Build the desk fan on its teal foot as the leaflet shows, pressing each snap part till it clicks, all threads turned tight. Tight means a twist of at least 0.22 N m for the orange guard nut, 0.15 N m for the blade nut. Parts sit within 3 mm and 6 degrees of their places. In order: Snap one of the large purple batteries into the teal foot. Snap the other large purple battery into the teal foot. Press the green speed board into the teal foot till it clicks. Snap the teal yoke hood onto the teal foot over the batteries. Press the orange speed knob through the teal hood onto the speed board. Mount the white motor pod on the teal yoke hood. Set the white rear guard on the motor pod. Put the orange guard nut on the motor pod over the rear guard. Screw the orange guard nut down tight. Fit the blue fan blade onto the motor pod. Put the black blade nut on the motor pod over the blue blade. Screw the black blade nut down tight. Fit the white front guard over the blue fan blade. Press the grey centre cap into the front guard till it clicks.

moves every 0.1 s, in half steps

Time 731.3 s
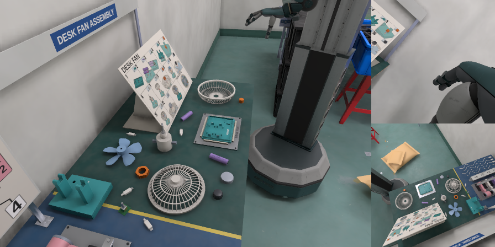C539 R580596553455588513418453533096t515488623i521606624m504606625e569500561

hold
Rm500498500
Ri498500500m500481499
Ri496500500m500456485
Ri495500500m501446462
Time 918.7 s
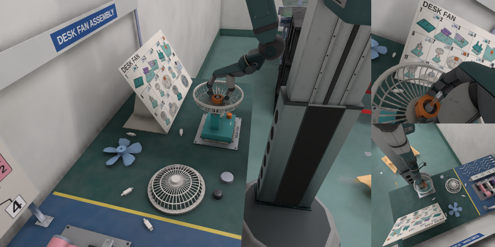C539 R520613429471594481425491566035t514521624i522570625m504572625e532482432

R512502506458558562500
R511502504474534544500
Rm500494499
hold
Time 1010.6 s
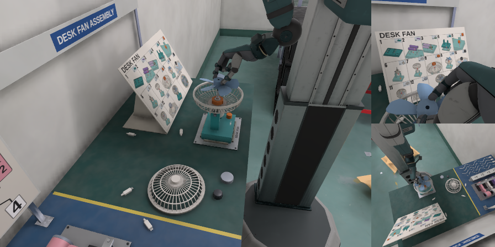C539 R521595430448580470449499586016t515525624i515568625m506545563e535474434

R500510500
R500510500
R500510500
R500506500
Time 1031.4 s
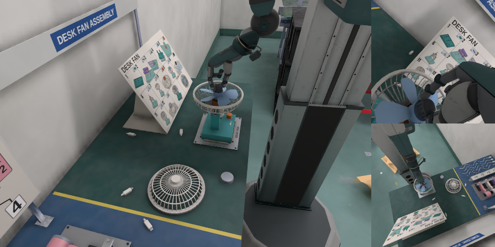C539 R520601429499600500405499530002t502534625i529560626m506543570e537461428

Rt510507499i495492497
Rt511507498i494492497
Rt512507498i493492497
Rt512508497i492491496
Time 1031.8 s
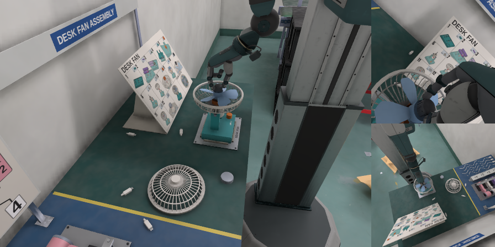C539 R520601429499600500405499530007t506531625i524563626m506543570e537461428

Rt512509497i493490496
Rt511511496i494489496
Rt509512497
Rt504500500i497500500
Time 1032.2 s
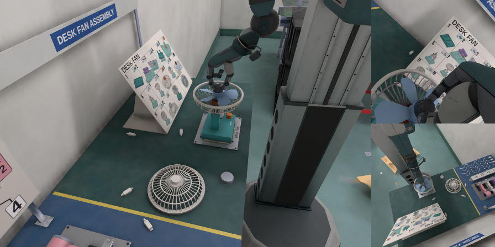C539 R520601429499600500405499530010t516529625i515565626m506543570e537461428

Rt502497500i499503500
Rt501496499i499505500
Rt498496500i501503500
Rt492499500i508501500
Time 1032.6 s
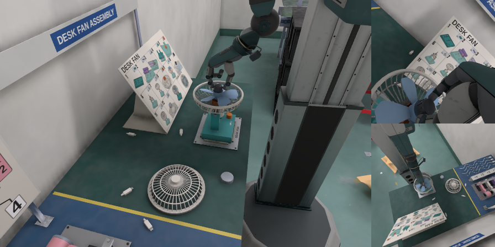C539 R520601429499600500405499530017t516524624i516569626m506543570e537461428

Rt485503500i514496500
Rt484507500i515493500
Rt491508500i509492500
Rt500510500i501491499
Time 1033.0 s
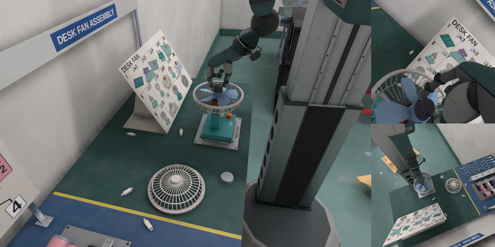C539 R520601429499600500405499530006t499531625i532562626m506543570e537461428

Rt507512499i494489497
Rt509512498i493488496
Rt509507499i494492497
Rt510506499
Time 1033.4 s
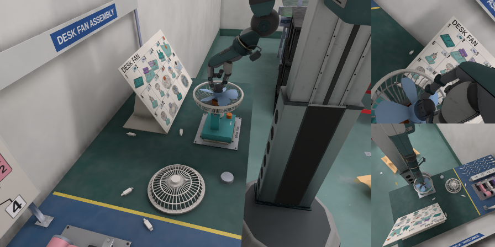C539 R520601429499600500405499530002t502535624i528560626m506543570e537461428

Rt511506499i494492497
Rt511507498i494492497
Rt512508497i493492496
Rt512509496i493491496
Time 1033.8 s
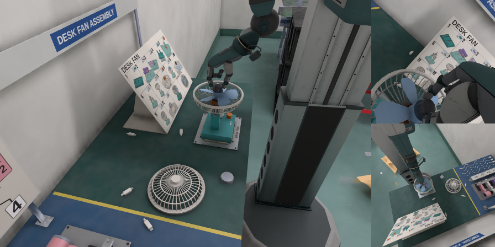C539 R520601429499600500405499530008t508530625i522563626m506543570e537461428

Rt511510496i494490496
Rt510512497i496489497
hold
Rt503499500i498502500
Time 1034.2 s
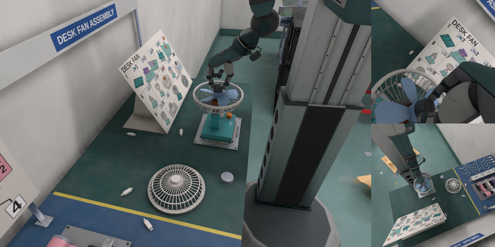C539 R520601429499600500405499530011t516529625i516565626m506543570e537462428

Rt502496500i499504500
Rt500495500
Rt495497500i505502500
Rt487501500i511499500
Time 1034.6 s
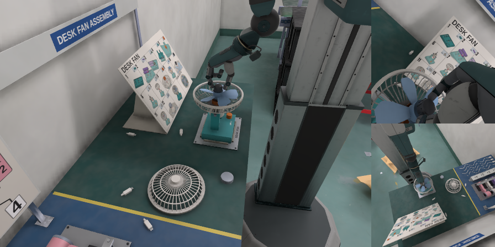C539 R520601429499600500405499530017t514524625i518569626m506543570e537461428

Rt484506500i515494500
Rt488509500i512492500
Rt496509499i504492499
Rt504511499i496490498
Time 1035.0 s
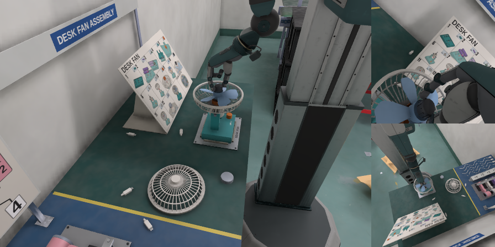C539 R520601429499600500405499530003t500533624i531560626m506543570e537461428

Rt509512499i493488497
Rt510507500i495491498
Rt510506499i495492497
Rt510506499i494492497
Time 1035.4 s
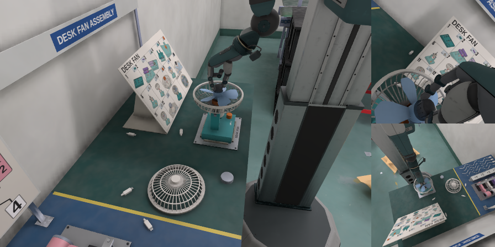C539 R520601429499600500405499530003t504534625i528560626m506543570e537461428

Rt510507498i493492497
Rt511508497i493492496
Rt512509497i494491496
Rt511510496i494490496
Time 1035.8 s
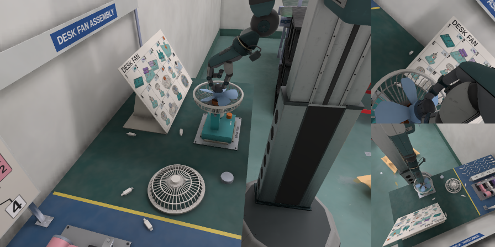C539 R520601429499600500405499530009t510530625i521564626m506543570e537461428

Rt510511497i495489497
Rt508512496
Rt504499500i498501500
Rt502496500i499504500
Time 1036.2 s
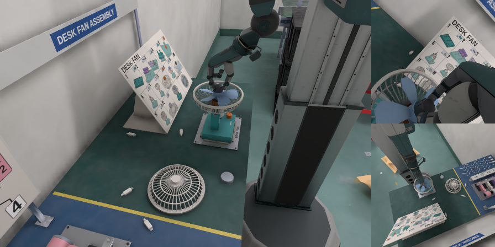C539 R520601429499600500405499530011t516529625i515565626m506543570e537462428

Rt501495500i499505500
Rt497497500i502503500
Rt490500500i509500500
Rt484504500i514495500
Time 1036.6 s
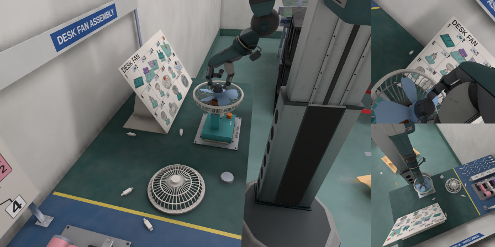C539 R520601429499600500405499530016t510525625i521569626m506543570e537461428

Rt485508500i514493500
Rt492509499i507492499
Rt502510499i500491498
Rt508512499i494488497
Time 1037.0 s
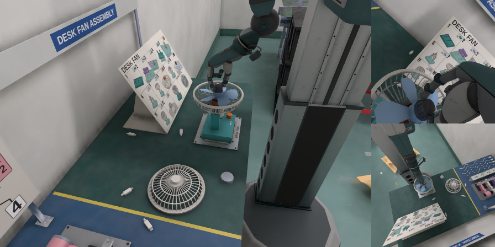C539 R520601429499600500405499530002t501535624i531560625m506543570e537461428

Rt509511499i493488497
Rt510507500i495491498
Rt510506499i494492497
Rt511507498
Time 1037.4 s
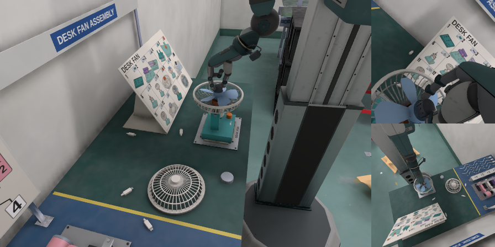C539 R520601429499600500405499530003t503533625i528561626m506543570e537461428

Rt512507497i493492496
Rt512508497i493491496
Rt512509497i493491496
Rt512511497i494489497
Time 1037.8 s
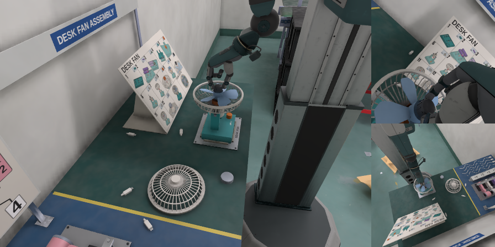C539 R520601429499600500405499530009t511529625i519564626m506543570e537461428

Rt510512497
hold
Rt502498500i498502500
Rt501495499i498505499
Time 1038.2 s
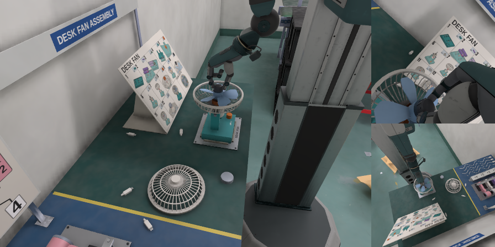C539 R520601429499600500405499530012t516528625i515566626m506543570e537461428

Rt499495499i500504499
Rt493498500i506502500
Rt486502500i513498500
Rt484507500i515493500
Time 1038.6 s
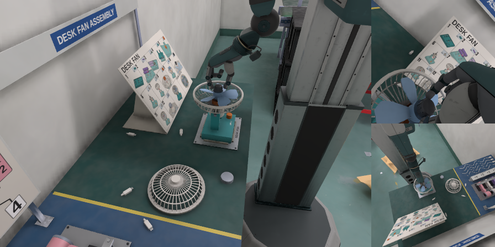C539 R520601429499600500405499530015t506526624i525568626m506543570e537461428

Rt489508500i511492500
Rt498509500i502491499
Rt506511499i496489498
Rt509512499i493488497
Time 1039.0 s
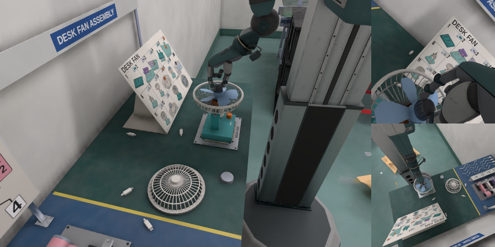C539 R520601429499600500405499530001t502535624i530559625m506543570e537461428

Rt510507500i495492498
Rt510506499i495492497
Rt510506499i494492497
Rt511507498i493492497
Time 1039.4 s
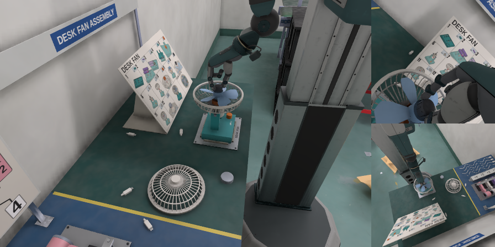C539 R520601429499600500405499530004t504533625i527561626m506543570e537461428

Rt512508497i493492496
Rt512509497i493491496
Rt512510496i494490496
Ri495489497
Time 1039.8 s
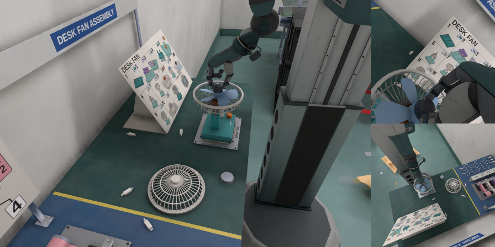C539 R520601429499600500405499530010t513529624i518564626m506543570e537461428

Rt508512496
Rt504499500i498501500
Rt502496500i498504500
Rt501496500i499504500
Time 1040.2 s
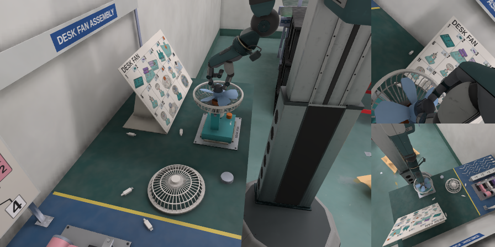C539 R520601429499600500405499530014t517526624i515568626m506543570e537461428

Rt496497500i504503500
Rt489501500i511499500
Rt484505500i515495500
Rt486508500i513493500
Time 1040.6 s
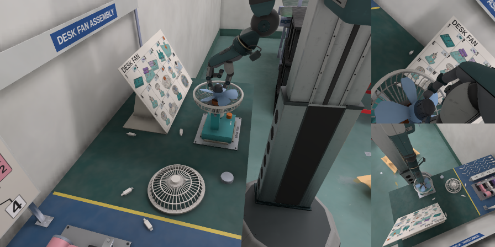C539 R520601429499600500405499530012t503527625i528566626m506543570e537461428

Rt494509500i505492499
Rt503510499i498490498
Rt508512499i493488497
Rt510507499
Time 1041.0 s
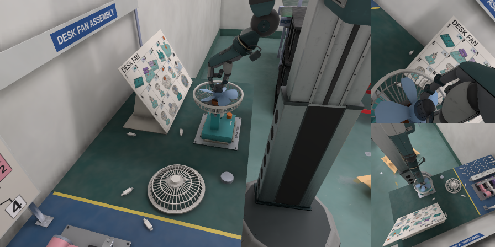C539 R520601429499600500405499530001t502535624i529559626m506543570e537461428

hold
Rt510506499i494492497
Rt511507498
Rt511508497i493492496
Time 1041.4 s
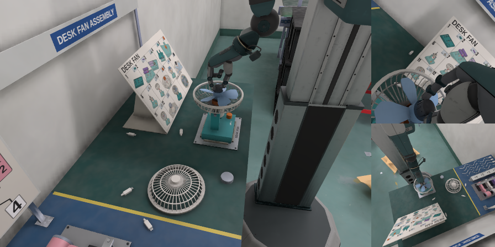C539 R520601429499600500405499530005t506532625i526561626m506543570e537461428

Rt511509497i493491496
Rt511510497i493491496
Rt511511497i495489497
Ri497489497
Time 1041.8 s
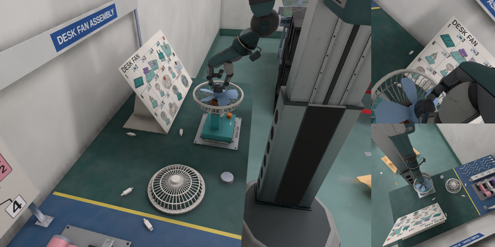C539 R520601429499600500405499530010t514529625i517565626m506543570e537462428

Rt504500500i497500500
Rt502497500i498503500
Rt502495499i499504499
Rt499496499i502503499
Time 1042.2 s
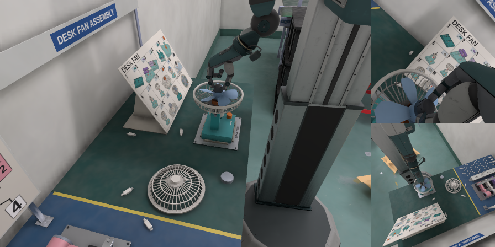C539 R520601429499600500405499530015t517525624i515568626m506543570e537461428

Rt491499500i508501500
Rt485504500i514497500
Rt484508500i514493500
Rt491508500i509492500
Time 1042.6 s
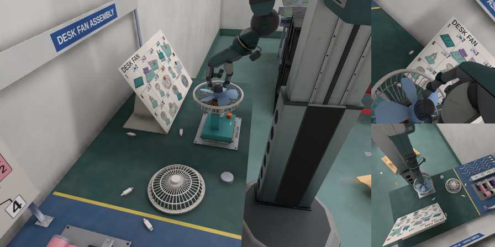C539 R520601429499600500405499530010t501529625i530564626m506543570e537461428

Rt500509499i501491499
Rt507511499i495489498
Rt509512499i493488497
Rt510507500i494491498
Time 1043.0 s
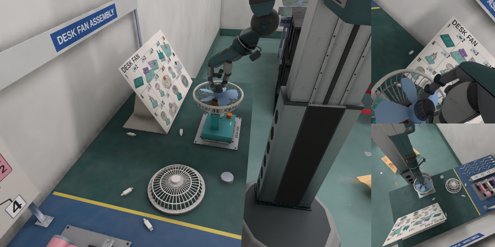C539 R520601429499600500405499530001t502535625i530559626m506543570e537461428

Ri494492497
Rt510506498i493492496
Rt511507497i493492496
Rt512508497i493491496
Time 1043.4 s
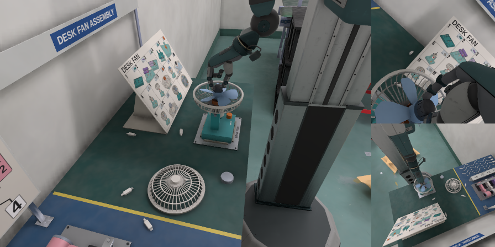C539 R520601429499600500405499530006t506531624i524562626m506543570e537461428

R501500502t512509497i493491496
Rt512511497i494490497
Rt510512497i496488497
Rt507512496
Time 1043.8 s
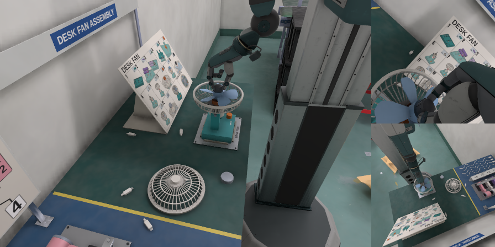C539 R520601429499600500405499530010t516529625i516565626m506543570e537461428

Rt502498500i498501500
Rt501495500i499504500
Rt500495500
Rt494497499i505502499
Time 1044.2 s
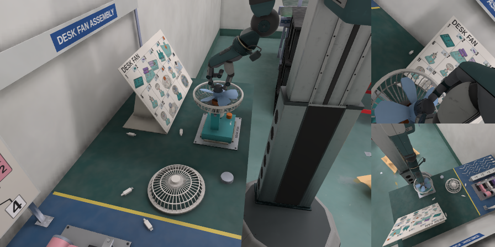C539 R520601429499600500405499530016t517525625i515568626m506543570e537461428

R500500500t487502499i512499499
Rt483506500i515495500
Rt488508500i512493500
Rt496509500i504492500
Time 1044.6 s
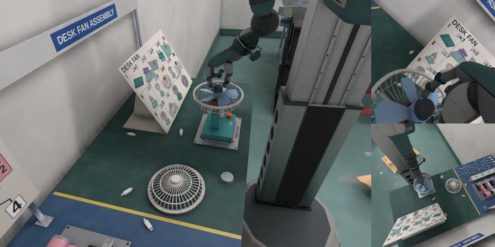C539 R520601429499600500405499530008t500530624i531563626m506543570e537461428

Rt505511499i497489498
Rt509512499i493488497
Rt510507500
Ri494492497
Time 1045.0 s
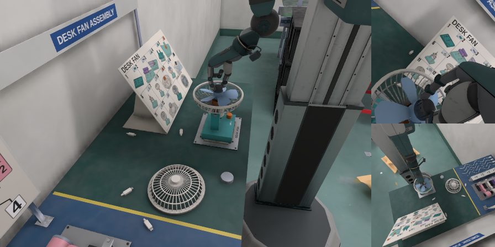C539 R520601429499600500405499530002t503534625i529559626m506543570e537461428

Rt510506499
Rt511507498i494492497
Rt511507497i493492496
Rt512508497i493491496
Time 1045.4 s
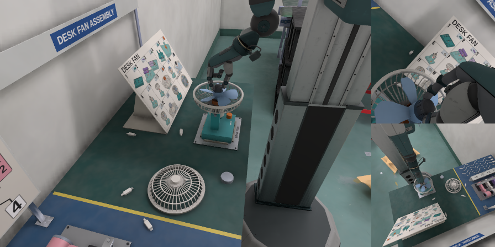C539 R520601429499600500405499530007t508531625i523563626m506543570e537461428

Rt511510496i493490496
Rt510511497i495489497
Rt509512497
Rt504500500i498501500
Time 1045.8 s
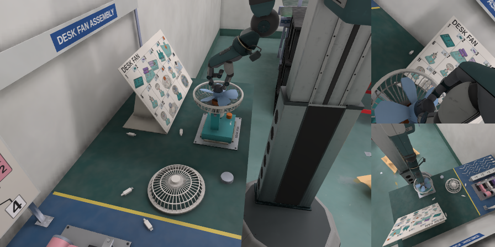C539 R520601429499600500405499530011t516529625i516565626m506543570e537462428

Rt503497500i499503500
Rt502496500i499504500
Rt497497499i502503499
Rt489499500i509500500
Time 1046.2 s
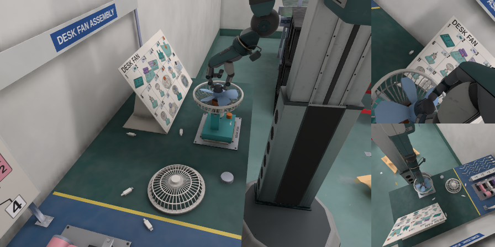C539 R520601429499600500405499530016t515525624i517569626m506543570e537461428

Rt484504500i514496500
Rt485507500i514493500
Rt492509499i507492499
Rt501510499i499490498
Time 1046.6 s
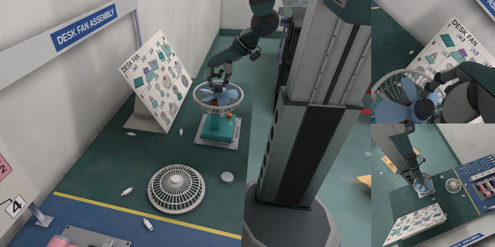C539 R520601429499600500405499530005t499532624i531561625m506543570e537461428

Rt508512499i494488498
Rt509511499i493489497
Rt510506500i495492498
Rt510506499i495492497
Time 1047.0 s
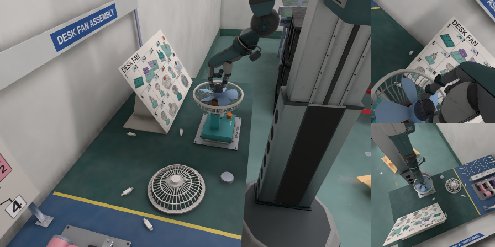C539 R520601429499600500405499530002t503534625i528560626m506543570e537461428

Rt511506499i494492497
Rt511507498i493492497
Rt512508497i493491496
Rt512510496i494491496
